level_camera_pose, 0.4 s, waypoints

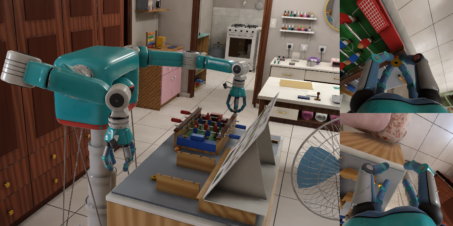R -134 508 957, 1 100 -1, -69 1 73, 45, tips 0 -29 123, 30 0 123, 0 29 123, -30 0 123. L 354 558 1673, -2 100 -1, 13 1 99, 19, tips 0 16 123, 16 0 122, 0 -16 123, -15 0 122. Base. Camera 675, 1 33 94, 100 -4 0
R467627489501600499431501573045t500500500i500500500m500500500r500500500 L589640668498600499513501599019t500500500i500500500m500500500r500500500 B500500500

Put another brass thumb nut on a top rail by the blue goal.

R468626491501600499427501568034t500506500i494500500m500494500r504500501 L589640668498600499513501599004t500489495i485501493m501516492r514501493
